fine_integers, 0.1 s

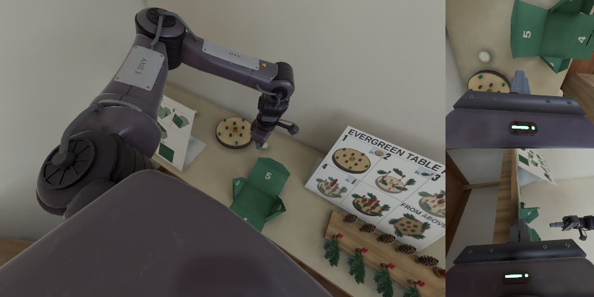R 242 57 0, 41 91 0, 0 0 100, 1. L 487 218 180, 0 0 -100, -99 -17 0, 0. Base. Camera 106 50 717, 42 40 -82, 69 -72 0
24194,5739,41,4254,19830,19892,110,48676,21782,17982,-24027,20211,-9,0,0,0,0

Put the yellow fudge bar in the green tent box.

24175,4269,0,4298,19894,19889,10,48723,21803,17962,-24032,20213,-6,0,76,1394,0
